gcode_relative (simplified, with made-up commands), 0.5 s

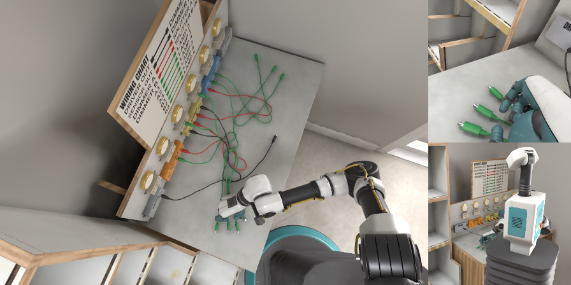R 346 -289 800, -3 33 -94, 99 15 1, 10, tips 17 29 107, 18 65 108, 6 44 74, -10 40 66, -22 39 59. Base. Camera 339 -236 1985, 5 -29 -96, -100 1 -6

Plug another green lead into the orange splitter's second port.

G91 G1 X6.7 Y13.0 Z-5.1 A-1.7 B-0.2 C18.4 S10.3
